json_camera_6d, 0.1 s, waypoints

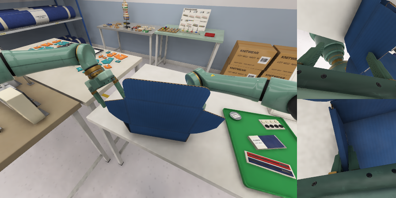R 173 116 529, -8 92 38, -98 -13 12, 9. L -153 6 496, 46 83 32, 88 -36 -32, 100. Base. Head 7 44. Camera 1287, 0 -72 -69
{"right": {"position": [0.173, 0.116, 0.529], "rotation": [-0.159, 0.364, -0.918, -0.984, -0.131, 0.119], "gripper": 0.009}, "left": {"position": [-0.153, 0.006, 0.496], "rotation": [0.147, -0.423, 0.894, 0.877, -0.361, -0.316], "gripper": 0.100}, "base": [0.000, 0.000, 0.000], "head": [0.126, 0.767]}

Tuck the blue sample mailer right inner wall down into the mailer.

{"right": {"position": [0.173, 0.116, 0.529], "rotation": [-0.163, 0.360, -0.919, -0.984, -0.133, 0.123], "gripper": 0.001}, "left": {"position": [-0.073, 0.020, 0.496], "rotation": [0.148, -0.426, 0.893, 0.970, -0.114, -0.215], "gripper": 0.100}, "base": [0.000, 0.000, 0.000], "head": [0.131, 0.766]}
